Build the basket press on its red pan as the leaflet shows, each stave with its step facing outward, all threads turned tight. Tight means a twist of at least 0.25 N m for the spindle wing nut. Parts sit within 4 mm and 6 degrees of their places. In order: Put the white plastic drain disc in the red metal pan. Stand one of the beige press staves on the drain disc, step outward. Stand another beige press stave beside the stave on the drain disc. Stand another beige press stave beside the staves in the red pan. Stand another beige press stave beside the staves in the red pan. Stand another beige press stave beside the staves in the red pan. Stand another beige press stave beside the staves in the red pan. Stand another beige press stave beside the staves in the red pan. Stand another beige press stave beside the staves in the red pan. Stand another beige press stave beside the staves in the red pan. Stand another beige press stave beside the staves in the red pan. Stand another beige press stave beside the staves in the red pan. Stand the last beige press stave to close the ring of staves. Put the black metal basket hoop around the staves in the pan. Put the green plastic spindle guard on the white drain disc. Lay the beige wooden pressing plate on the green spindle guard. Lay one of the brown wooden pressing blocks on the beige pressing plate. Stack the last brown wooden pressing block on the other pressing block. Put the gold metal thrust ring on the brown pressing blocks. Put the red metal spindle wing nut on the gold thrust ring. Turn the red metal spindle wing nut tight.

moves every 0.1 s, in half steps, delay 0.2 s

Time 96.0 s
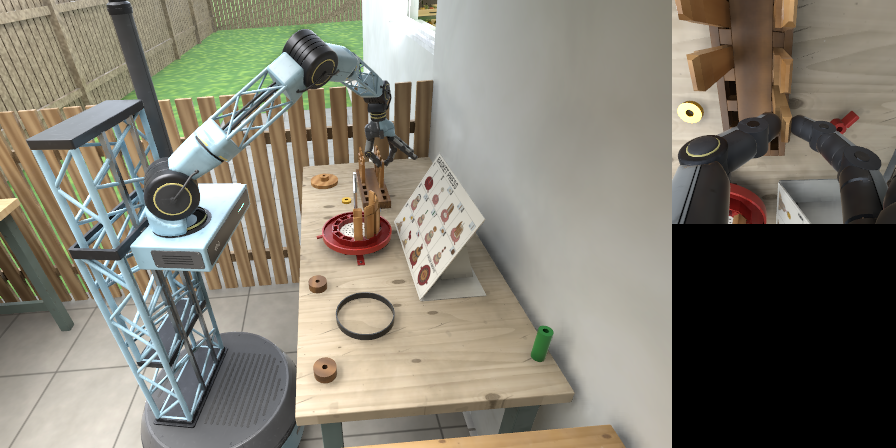C533 R532669631508600501599492507006t500486676i530625657m500515679r470625657e476553538

Rt500513494i500491508m500479490r500491508
Rt500514493i500492507m500479490r500492507
Rt500514494i500492506r500492506
Ri500492506r500492506
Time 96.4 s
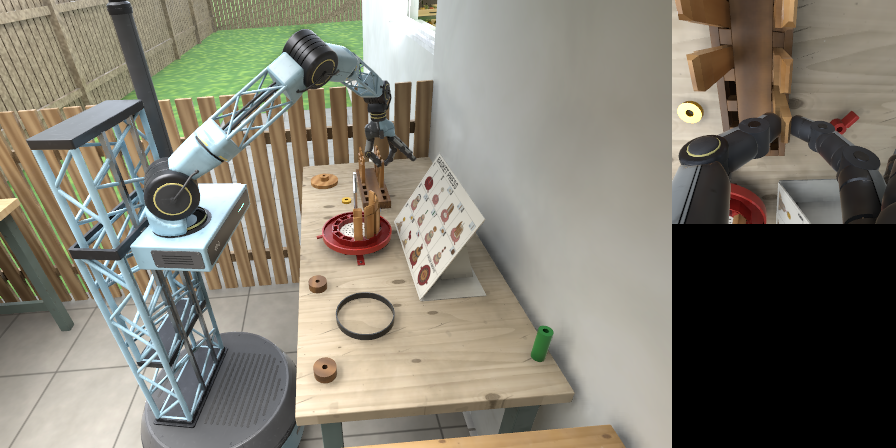C533 R532669631508600501599492507003t500487675i530618663m500513677r470618663e476553538

R500486500i500494504r500494504
R500462500i500495503r500495504e496490492
R496436486500508500500e485468480
R489418460500522500500i500496502r500497502e473442467
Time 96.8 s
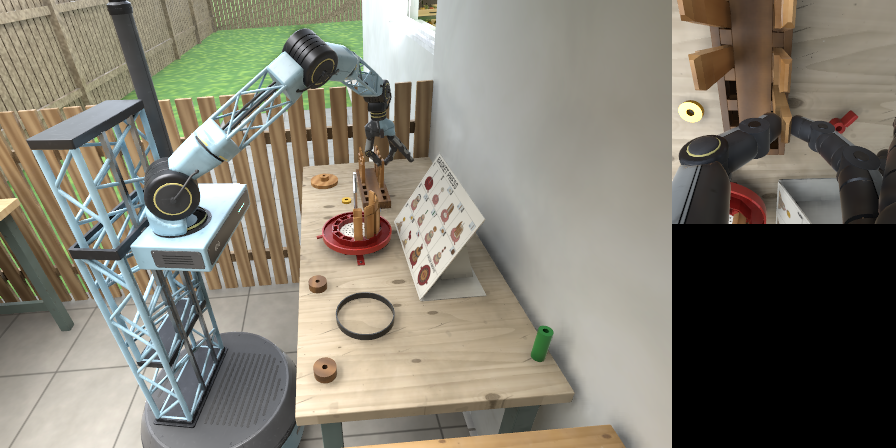C533 R532667631508600501599492507003t500487675i530609669m500513677r470609669e476552537

R480418439500542500500i500495503e461428459
R476436425500562502500i500494503
R474454419498574502500
R475460417498576502500
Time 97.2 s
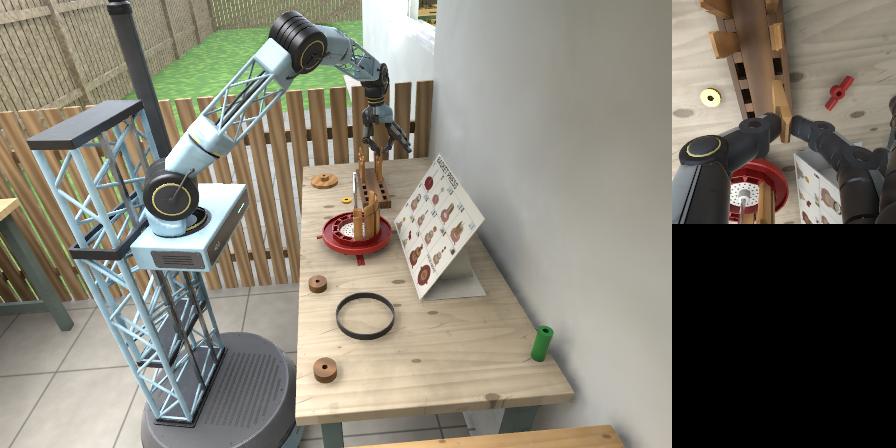C533 R529651621508600500598492485003t500487675i530604672m500513677r470606671e470541531

R473460417498578502500i500496502
R473462415498578502500e449444466
R473464415498578502500e449448466
R475464413500578502500i500497501e445452468
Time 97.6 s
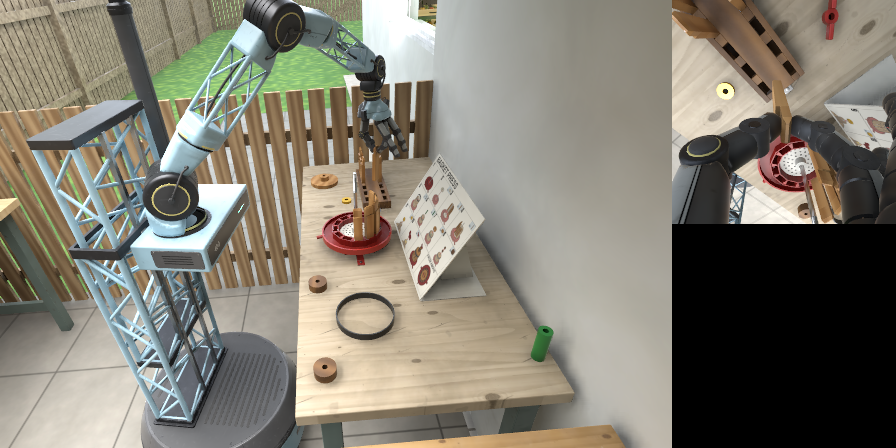C533 R523643604506600495574492434003t500487675i530599674m500513677r470606672e458527524

R475464413498578500500e443454470
R473464415498578502500
R473466415498578502500
R475468415498576502500
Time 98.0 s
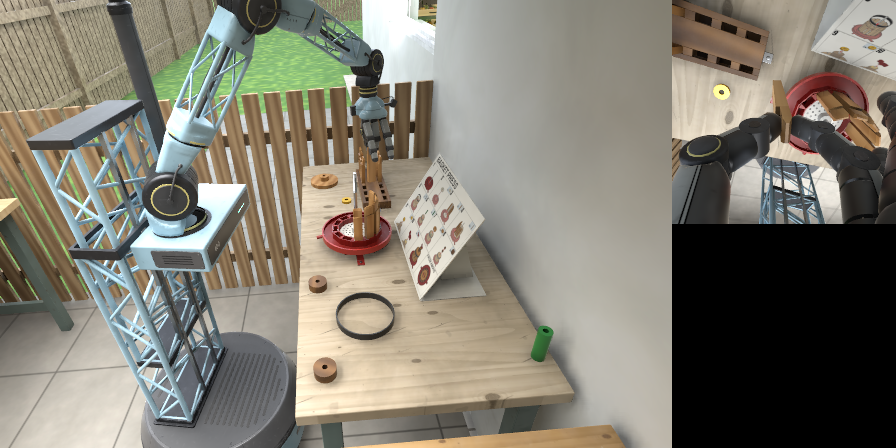C533 R518635585503600493526492404003t500487675i530596676m500513677r470606672e446516516

R478470423500570502500
R480474437500558502500
R487482452498542502500
R491488470498526502500
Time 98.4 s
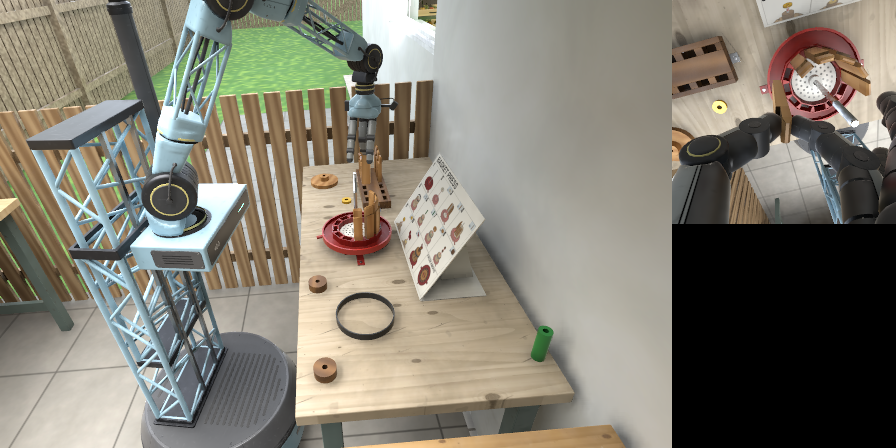C533 R512628568498600494472493404003t500487675i530595676m500513677r470606672e434507510

R496494484498514500500
hold
hold
hold
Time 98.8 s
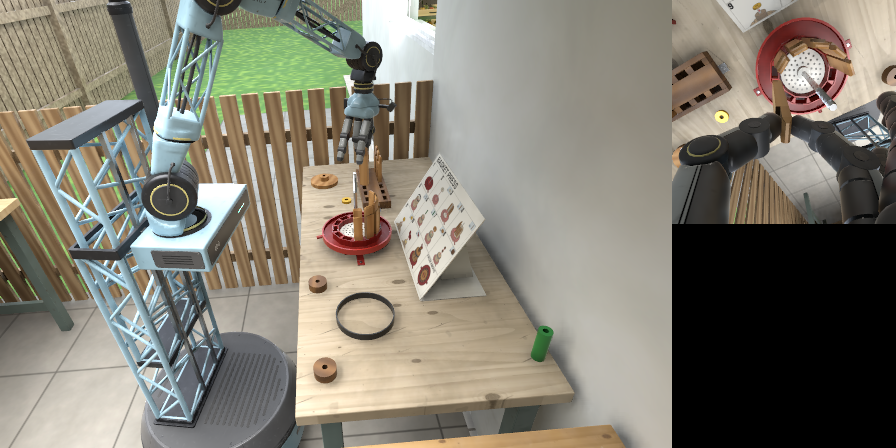C533 R510626563497600493456493410003t500487675i530595676m500513677r470606672e429505508

hold
R500518504498498502500
R502542506496500502500
R504570506
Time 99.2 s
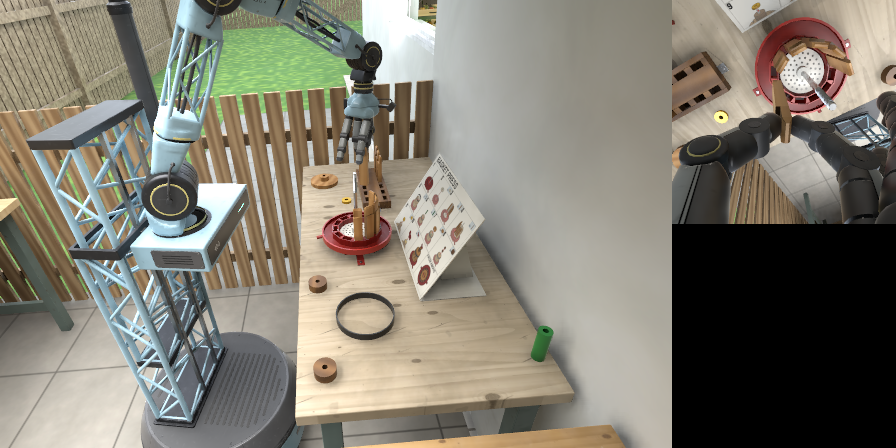C533 R511626563497600493456492410003t500487675i530595676m500513677r470606672e429505508

R500588502e544524511
R498598500
R500596498
R498578500
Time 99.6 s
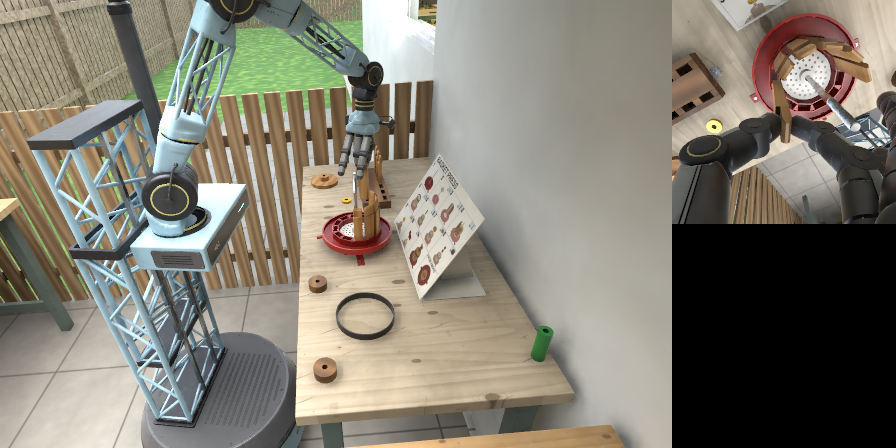C533 R511643564495599491456490411003t500487675i530595676m500513677r470606672e437509511

R498556500
R498540498
R498534498
R500530500
